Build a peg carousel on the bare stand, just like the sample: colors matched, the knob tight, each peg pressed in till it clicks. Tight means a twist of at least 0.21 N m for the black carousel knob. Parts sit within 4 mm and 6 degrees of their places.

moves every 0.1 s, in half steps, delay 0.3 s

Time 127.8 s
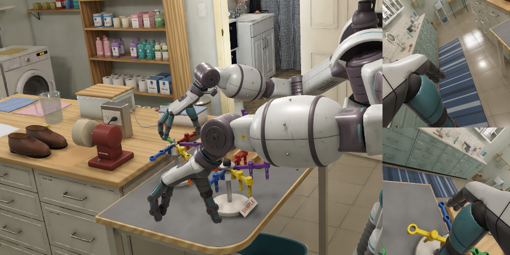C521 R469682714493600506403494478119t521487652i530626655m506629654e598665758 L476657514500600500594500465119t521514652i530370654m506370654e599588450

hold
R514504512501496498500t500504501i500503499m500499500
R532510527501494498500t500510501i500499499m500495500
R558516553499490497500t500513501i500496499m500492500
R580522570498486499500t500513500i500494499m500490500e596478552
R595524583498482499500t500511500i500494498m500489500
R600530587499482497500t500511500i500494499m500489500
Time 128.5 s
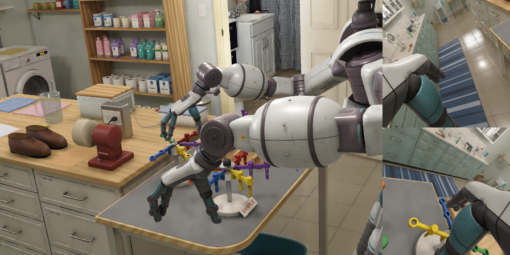C521 R473683717494600506403495475110t521494653i530622656m506627654e601665760 L475658514500600500594500465119t521514652i530370654m506370654e599588450

R599528588498482496500t500511500i500492500m500489500
R600530587498480496500t500511500i500490500m500489500
R600532587498480496500t500511500i500489500m500489500
R600534587498482496500t500510500i500489500m500489500
R599536588498482496500t500509500i500490500m500489500
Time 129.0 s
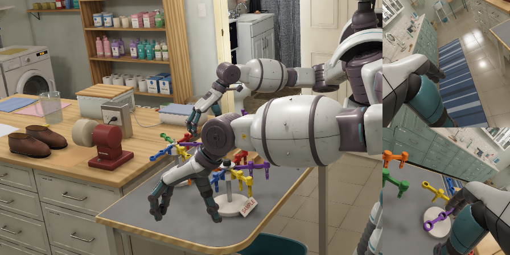C521 R497690738494600505408497461078t522512653i530611654m506610654e628657773 L476657514499600500594501465119t521514652i530370654m506370654e599588450

R599538588498482496500t500508500i500489500m500489500
R600538587498482496500t500508500i500489500m500489500
R600538587499482497500i500490500m500496500
R599536586499482497500t500501500i500496500m500496500
R599538586498482496500t500501500i500497500m500497500
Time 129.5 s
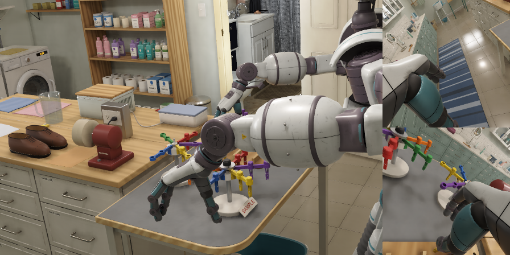C521 R523699760496600503416498446046t521526653i530594654m506592654e655643779 L476657514499600500594501465119t521514652i530370654m506370654e599588450

R599538586498482496500m500498500e543438505
R599538586498482496500t500499500i500499500e533440506
R599538586501482496500t500499500
R600540584501480496500t500505499i500497499m500498499
R599536586499480497500t500501500i500499500m500499500
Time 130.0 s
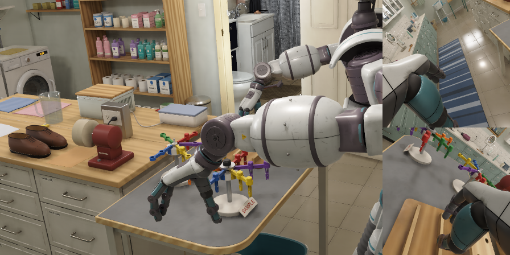C521 R548708782497600502426499433036t521530653i530586654m506586654e671627781 L476657514499600500594501465119t521514652i530370654m506370654e599588450

R599536586498482496500t500501500
R597538582498482496500t500505499i500496499m500499500
R588534576499484497500t500501500i501500500m500500501
R569526558501488496500t500505500i500497500m500498500
R547518538501492496500t500497501i500503501m500501500
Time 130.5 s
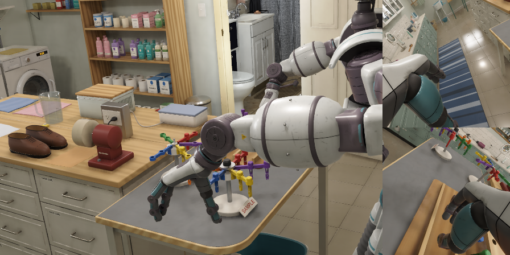C521 R573717803499600500438499422033t521531653i529585654m506585654e676617782 L476657514500600500594500465119t521514652i530370654m506370654e599588450

R522510518
Rm500501500
hold
hold
R499514497500498500500t500502500i500498500m500499500
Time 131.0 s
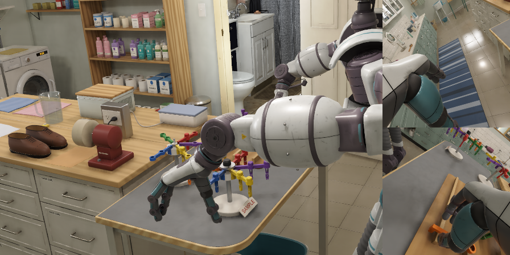C521 R586722815500600500445500417033t522532653i530585655m506585654e677618782 L476657514500600500594500465119t521514652i530370654m506370654e599588450

R498528496t500505500i500495500m500496500
R498534496m500496500
R498526499501500498500t500504500i500495500m500495500
Rt500504500i500495500m500495500
R501506498i500495500m500495500
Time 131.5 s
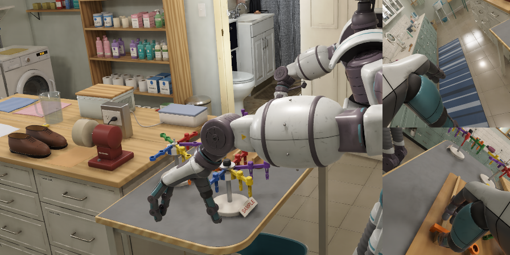C521 R586726814500600500445500416028t522534653i530582655m506583654e677622781 L476657514500600500594500465119t521514652i530370654m506370654e599588450

R500500500t500504500i500495500m500495500
Rt500504500i500495500m500495500
Rt500504500i500495500m500495500
Rt500504500i500494500m500495500
Rt499504500i500494500m500495500
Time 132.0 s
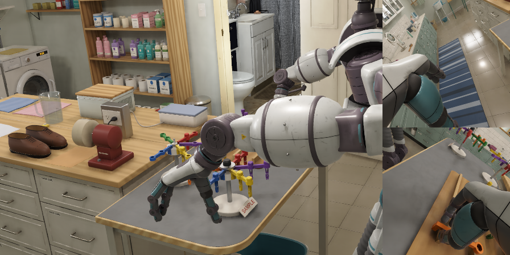C521 R586728814501600500445501416015t522540653i530574655m506576654e676625781 L476657514500600500594500465119t521514652i530370654m506370654e599588450

Rt499500500i500499500m500495500
Rt500505498i500496498m500499499
R500500500t501515495i500491496m500497498
R500488500t502524492i499485494m501495497
R500470500t503525491i499484494m501493497
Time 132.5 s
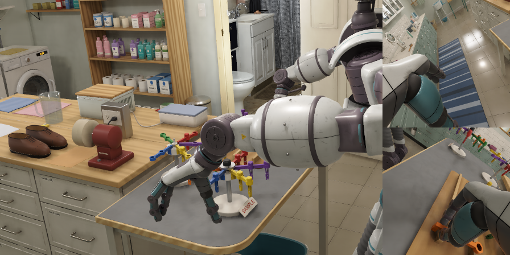C521 R586728814501600500445501416007t521541654i530569655m506569655e676625781 L476657514500600500594500465119t521514652i530370654m506370654e599588450

R500444500
R497428498i500483493m500492496
R480420491500498500500
R462428478499496502500
R430442461499492502500
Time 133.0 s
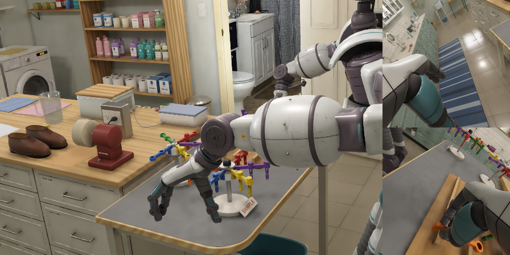C521 R586721814501600501445501416004t521544653i529569655m506570654e677619781 L476657514500600500594500465119t521514652i530370654m506370654e599588450

R404454445500488500500e472576498
R386464436498486499500e452606496
R379464433500488500500
R377468429500488500500
R377464429500486500500
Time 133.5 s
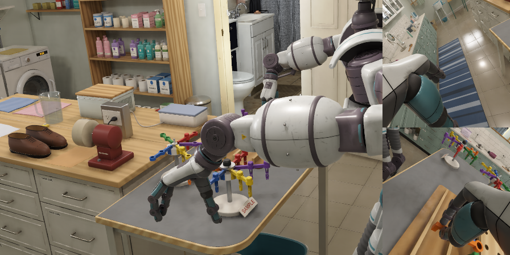C521 R570705805501600501451501413004t522544653i530568655m506570654e675618782 L476657514500600500594500465119t521514652i530370654m506370654e599588450

R378466430500486500500
R378468430500486500500
R378468430499488502500
R378466430499488502500e376534482
R381468429500488500500e374522478
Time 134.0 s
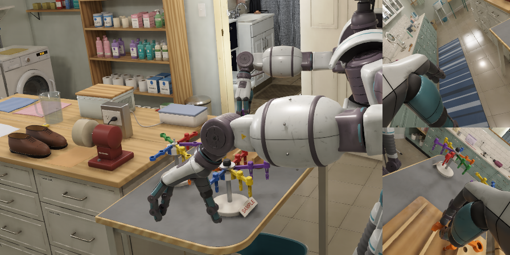C521 R539696787501600501461501408004t522544653i530568655m506570654e653641780 L476657514500600500594500465119t521514652i530370654m506370654e599588450

R380466431502486501500e370514473
R379468428502486501500e369510468
R379468428502486501500
R378466430500488500500
R380466431500488500500
